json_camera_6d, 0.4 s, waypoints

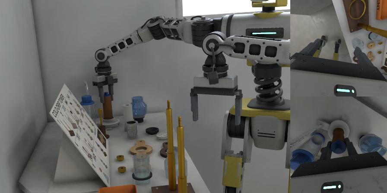R -180 13 1715, 6 97 24, 74 -21 64, 41. L 199 61 1023, 6 97 24, -89 -6 46, 110. Base. Camera 1307, -6 -97 -24
{"right": {"position": [-0.180, 0.013, 1.715], "rotation": [-0.672, -0.136, 0.728, 0.738, -0.207, 0.643], "gripper": 0.041}, "left": {"position": [0.199, 0.061, 1.023], "rotation": [-0.459, 0.244, -0.854, -0.886, -0.058, 0.460], "gripper": 0.110}, "base": [0.000, 0.000, 0.000]}

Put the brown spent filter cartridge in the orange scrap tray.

{"right": {"position": [-0.174, -0.023, 1.686], "rotation": [-0.672, -0.136, 0.728, 0.738, -0.206, 0.643], "gripper": 0.031}, "left": {"position": [0.199, 0.061, 1.023], "rotation": [-0.459, 0.244, -0.854, -0.886, -0.058, 0.460], "gripper": 0.110}, "base": [0.000, 0.000, 0.000]}
